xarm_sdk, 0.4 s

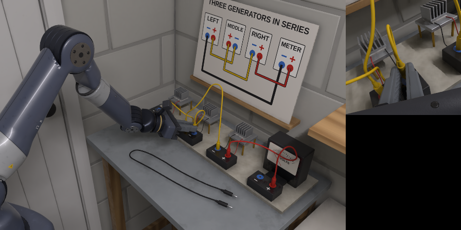R 628 -330 70, 58 -72 -37, -78 -63 -1, 11. Camera -298 -570 760, 79 26 -56, 32 -95 0
arm.set_servo_cartesian([627.5, -329.9, 70.3, -179.0, -68.4, -52.1])
arm.set_gripper_position(82)

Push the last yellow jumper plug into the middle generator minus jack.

arm.set_servo_cartesian([627.1, -330.1, 60.6, -179.2, -68.0, -52.0])
arm.set_gripper_position(2)
